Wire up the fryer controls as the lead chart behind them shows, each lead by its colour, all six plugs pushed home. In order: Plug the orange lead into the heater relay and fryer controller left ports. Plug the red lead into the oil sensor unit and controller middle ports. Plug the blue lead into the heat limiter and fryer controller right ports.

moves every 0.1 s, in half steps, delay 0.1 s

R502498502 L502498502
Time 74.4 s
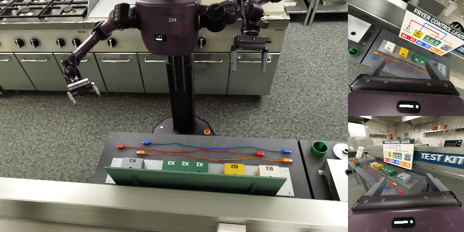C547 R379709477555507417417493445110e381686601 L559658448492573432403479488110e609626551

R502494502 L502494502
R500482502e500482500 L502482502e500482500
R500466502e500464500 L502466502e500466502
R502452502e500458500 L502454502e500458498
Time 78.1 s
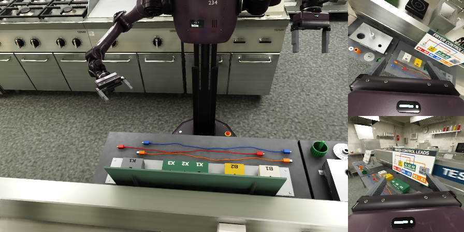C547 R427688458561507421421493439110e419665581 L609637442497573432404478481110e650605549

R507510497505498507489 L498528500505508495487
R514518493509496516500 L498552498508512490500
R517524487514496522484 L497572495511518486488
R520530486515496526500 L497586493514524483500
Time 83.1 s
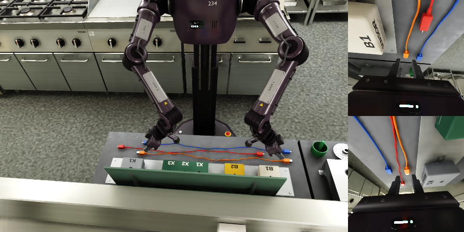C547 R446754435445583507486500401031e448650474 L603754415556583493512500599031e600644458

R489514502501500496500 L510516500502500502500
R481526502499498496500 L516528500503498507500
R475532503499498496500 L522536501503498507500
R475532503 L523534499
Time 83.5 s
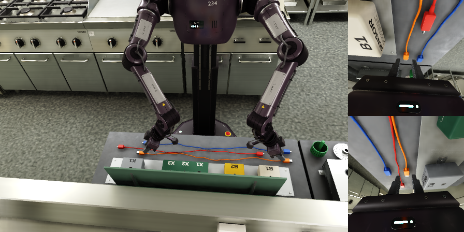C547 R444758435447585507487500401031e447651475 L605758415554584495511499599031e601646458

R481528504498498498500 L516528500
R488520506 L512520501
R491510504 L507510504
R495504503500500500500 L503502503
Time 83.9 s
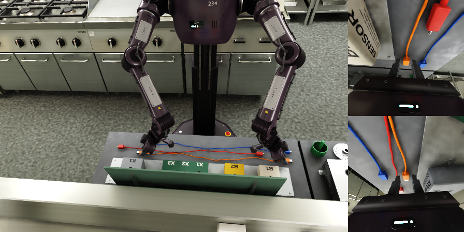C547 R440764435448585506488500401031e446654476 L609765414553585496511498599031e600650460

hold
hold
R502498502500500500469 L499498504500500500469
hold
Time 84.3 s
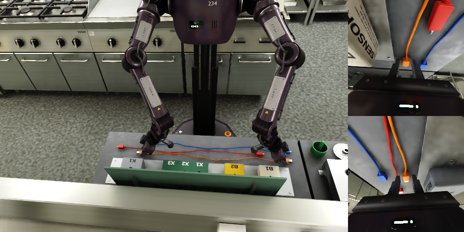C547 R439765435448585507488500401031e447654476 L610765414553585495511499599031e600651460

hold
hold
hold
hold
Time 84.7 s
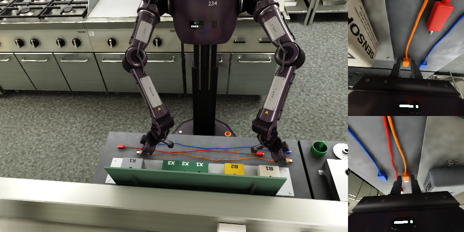C547 R440765435448585507488500401017e447654476 L610765414553585495511499599019e600651460

hold
hold
R499490504 L500490502500500502500
R499482504498502498500 L495480503500498502500
R498470502493506494500 L485470503495494505500
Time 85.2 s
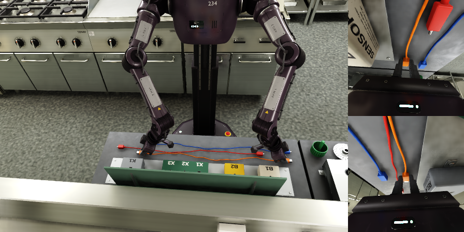C547 R440764435448585507488500401017e446654476 L610765414552585495511499599017e600650460

R498462500490510492500 L472462504492490510500
R498460500484516488500 L460458505488484516500
R498460500479520485500 L448458505483480519500
R497462497478520481500 L439462505481478522500
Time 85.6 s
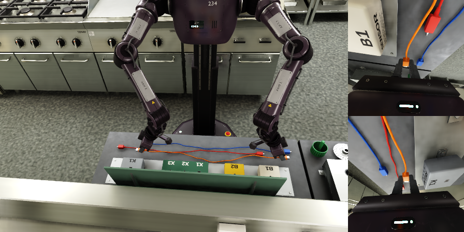C547 R439757435454589503480493402017e437648478 L604757415546589494503505600017e607644460

R495466495476522480500 L432466503480478524500
R495470495476522480500 L421470503483478523500
R495474495478522481500 L413472503483478523500
R494476492477522483500 L407474504480478524500
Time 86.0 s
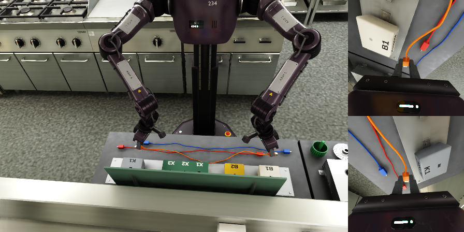C547 R439749433467594493462480410017e422642486 L589750415531594487484518597017e613640461

R495476493475522482500 L407474504480478524500
R495474495476522480500 L407476504481478522500
R493474494476522480500 L407476504481478522500
R494476492475522482500 L407474504480478524500
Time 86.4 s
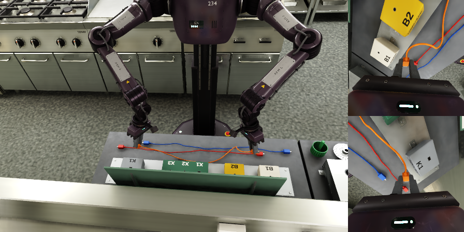C547 R437743431480596478442471424017e409638498 L565744416516596476461529588017e612640461

R495476493475522482500 L409474504482478525500
R495474493475522482500 L409474502483478523500
R494474492476522480500 L407474502481478522500
R494474492476520480500 L409474502480478524500e463510490
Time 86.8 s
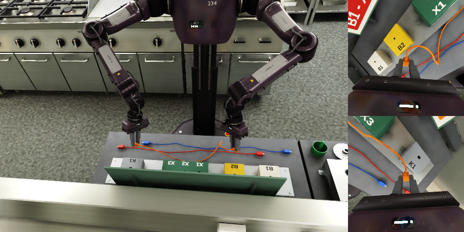C547 R436739430487593465427467440017e404637506 L547739416505594466444531577017e609642460

R494476492477520483500 L414476501480480524500
R494482488477522483500 L428480494481478522500
R496490481475522482500 L441490489481478522500
R497498475475522482500 L455498480480478524500
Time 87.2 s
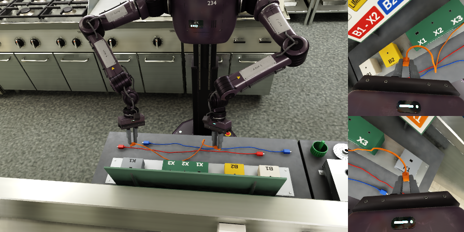C547 R434734426493586449413470461017e399637517 L526734415495587451424529559017e600646458

R498504473476522480500 L467504474480478524500
R496506470475522482500 L474508472480480524500
R496508470475522482500 L474510472480478524500
R496508472475522482500 L476508472480478524500
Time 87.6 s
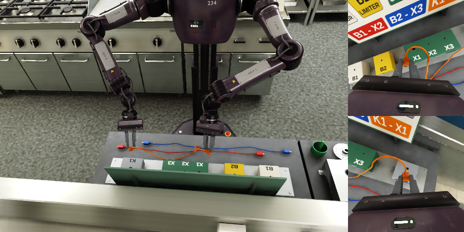C547 R433735420495577437405477480017e399639519 L519735410490578439413522543017e599650459

R494508472475522482500 L475506474481478522500
R494506470475522482500 L475508474481478522500
R496506472475520482500 L476508472481480522500
R497506477479518485500 L481508475481482520500
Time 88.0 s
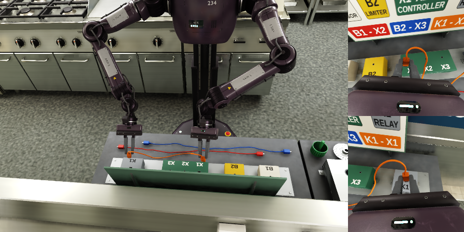C547 R431737414493565424401489500017e401645518 L512737403489567426404511524017e593653459

R498508481484514488500 L486508482486486515500
R501508488489510493500 L492508490492492510500
R501508496495504497500 L497508495495496505500
R502504500498502500500
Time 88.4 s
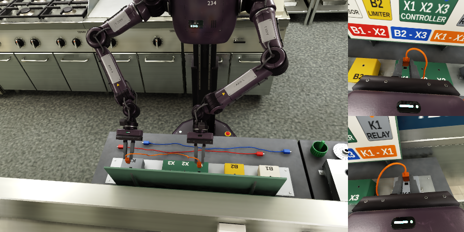C547 R430740409490556418401499512017e403650515 L508739399490558419401501513017e587656460

R502502502 L502502502
hold
hold
hold
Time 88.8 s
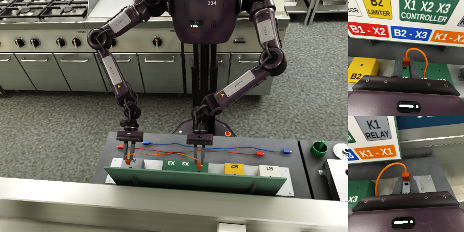C547 R430741409489555417401499513017e404651515 L508740398490557418401501512017e585656460

hold
L504498501
R506496501 L506498501
L506498501
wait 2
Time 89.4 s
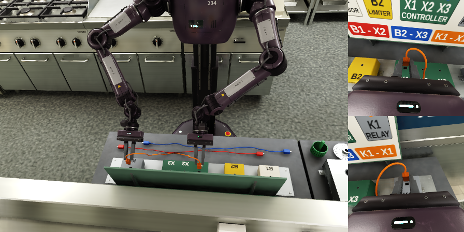C547 R431740408489555417401499513017e404651515 L509740398490557418401501512017e586656460

hold
R502502502 L502502500
R502508502498500500500 L502506500
R502514500 L500514502500500502500
R502516500 L500518502498500502500
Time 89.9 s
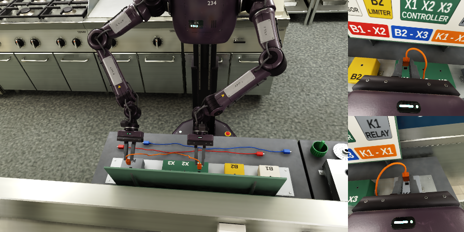C547 R430742408489555417401500513017e405652514 L509741398490557418401500512017e585657460

R502516502 L500518500
R502516502498500500500 L500516500
R503516503 L503516503
R503514503 L503516505
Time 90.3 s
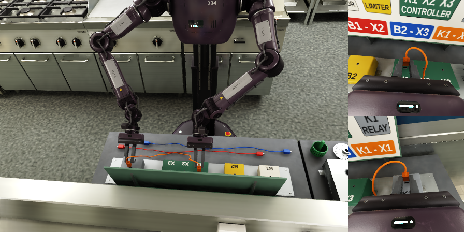C547 R430746408490554417401500513017e407655513 L508746398490556418401500512017e582658461

R502514502502500500500 L502516502
R502518502 L503520505502500500500
R503522505504500501500 L503524505504500499500
R503524507 L503528505
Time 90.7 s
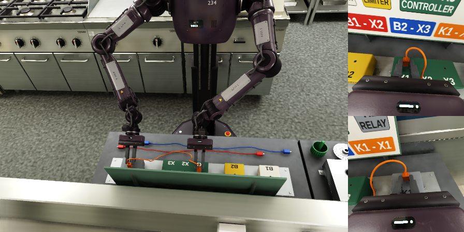C547 R431749408489554417401500513017e408656512 L508748398490555417401499512017e581660461

R503526507 L503530505
R503528507 L503528505506502499500
hold
R503520507508498500500 L503524505509502498500
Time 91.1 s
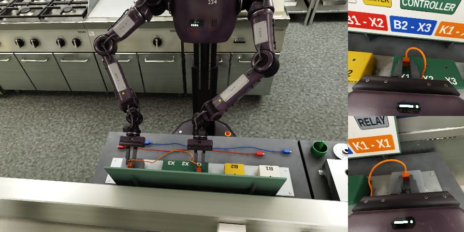C547 R431751408489553416401500513017e409658511 L508750398490554417401499511017e579661462

hold
hold
R503510505504500499515 L502514502507502497515
R502502502502500500500 L502506500504502499500
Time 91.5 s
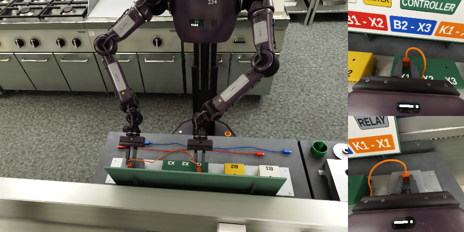C547 R431751408489553416401500513017e409658511 L508750398490554417401499511017e579661462

R502498502 L502504500
R502496502 L502502500
R503486507e495486497 L503494507
R506482520 L505482522
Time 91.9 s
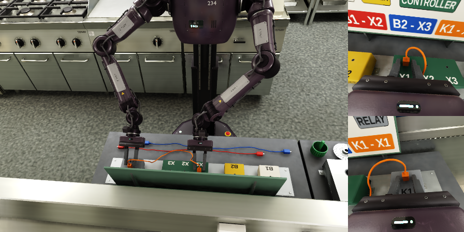C547 R430751408489554417401500513032e408658512 L508751397490555417401500512032e580661462

R507474534 L509472535
R506468544502498500500 L511466541500500498500
R504470544505494505500 L515470542503504495500
R503476542510490508500 L522478538508510490500
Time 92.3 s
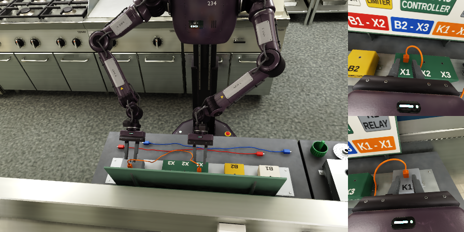C547 R431746415490555417401500512032e404653516 L509745404490556418401500512032e585658460

R503486533518486512500 L533486528514514485500
R500492527521482517500 L538492521517518481500
R499496524523480517500 L543498520517520477500
R496500526525478518500 L545500520517522477500
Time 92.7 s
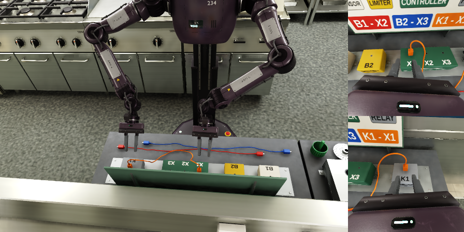C547 R431742422492563423401489501032e400646521 L516742411488565425403510523032e595654460

R496498526525478518500 L543500520519522478500
R494498525523480517500 L545498520519520478500
R494498525523480517500 L545498520517520477500
R496498526524480520500 L545498520518522475500
